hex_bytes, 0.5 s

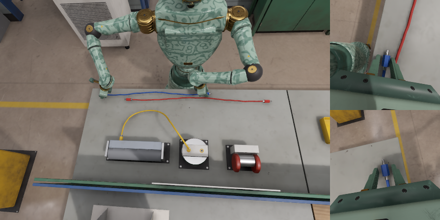R -520 1088 571, -48 88 3, 4 -1 100, 36. L 182 1088 551, 41 91 -1, -4 1 -100, 27. Base. Camera 1104, -8 92 37, 100 8 0

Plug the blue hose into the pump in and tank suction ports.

7F6803801800800800FEE7F9808805800800800FEE800800800
